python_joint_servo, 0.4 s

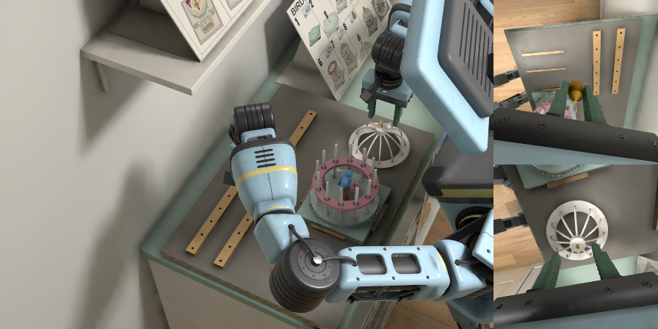R joints 131 44 -92 126 99 -90 -8, 399 -159 934, 0 0 -100, 100 1 0, 52. L joints 147 45 -100 97 110 -97 124, 513 247 1044, 0 0 -100, 95 -31 0, 24. Torso joints 363. Base. Camera 41 997 2196, 35 -53 -77, -87 -49 -6
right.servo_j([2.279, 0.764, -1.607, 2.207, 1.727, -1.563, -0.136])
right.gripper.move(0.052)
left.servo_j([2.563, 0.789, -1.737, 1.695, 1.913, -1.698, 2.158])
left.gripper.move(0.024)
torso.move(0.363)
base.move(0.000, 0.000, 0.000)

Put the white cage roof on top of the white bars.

right.servo_j([2.213, 0.761, -1.645, 2.205, 1.638, -1.524, -0.137])
left.servo_j([2.563, 0.789, -1.737, 1.695, 1.913, -1.698, 2.157])
left.gripper.move(0.000)
